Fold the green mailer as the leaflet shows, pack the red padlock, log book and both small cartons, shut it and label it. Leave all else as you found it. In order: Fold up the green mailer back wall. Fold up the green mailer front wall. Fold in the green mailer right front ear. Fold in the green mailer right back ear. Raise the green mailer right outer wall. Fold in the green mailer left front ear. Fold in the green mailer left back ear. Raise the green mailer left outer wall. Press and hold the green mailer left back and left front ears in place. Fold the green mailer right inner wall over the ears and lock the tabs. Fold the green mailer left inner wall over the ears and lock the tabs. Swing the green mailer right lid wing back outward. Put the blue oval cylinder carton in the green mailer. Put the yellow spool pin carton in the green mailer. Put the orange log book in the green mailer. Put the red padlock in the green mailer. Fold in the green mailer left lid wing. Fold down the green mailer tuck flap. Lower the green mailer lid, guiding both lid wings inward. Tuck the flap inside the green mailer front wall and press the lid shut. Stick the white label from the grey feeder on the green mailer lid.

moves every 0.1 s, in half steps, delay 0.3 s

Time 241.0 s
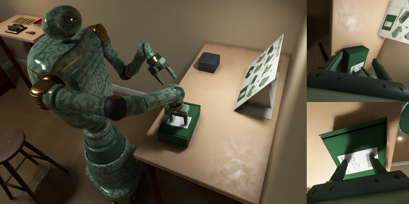C544 R501726446505599509408501540066e444646401 L494705501554575463568435466090e425717550

R442458439491474484500
R436466431490472481500
R436470431490470481500
R434470430490470481500
R434470432490470481500
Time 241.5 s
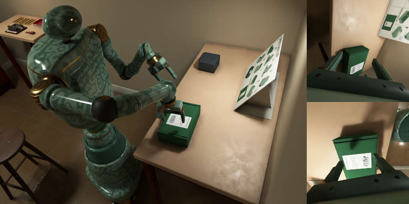C544 R494713437512599506404510528090e437634387 L494705501554575463568435466090e425717550

R437472435489472483500e421470436
R460482459493482491500
hold
hold
hold
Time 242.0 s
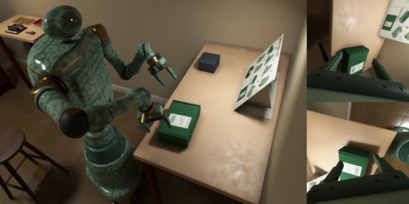C544 R476705419529596503404529499090e416625366 L494705501554575463568435466090e425717550

R498500499500500500500
hold
hold
hold
hold
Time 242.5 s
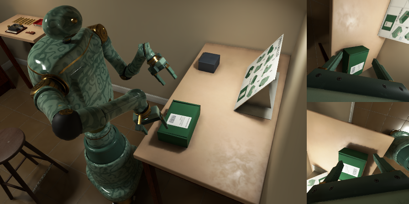C544 R475705418529596503404529497090e415625366 L494705501554575463568435466090e425717550

hold
hold
hold
hold
hold
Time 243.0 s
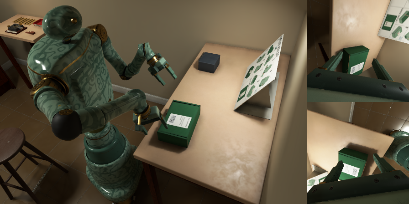C544 R475705418529596503404529497090e415625366 L494705501554575463568435466090e425717550

hold
hold
hold
hold
hold
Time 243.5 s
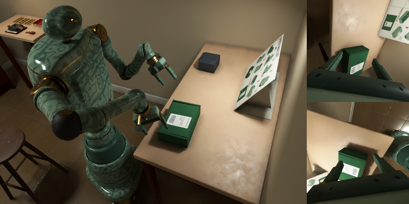C544 R475705418529596503404529497090e415625366 L494705501554575463568435466090e425717550

done
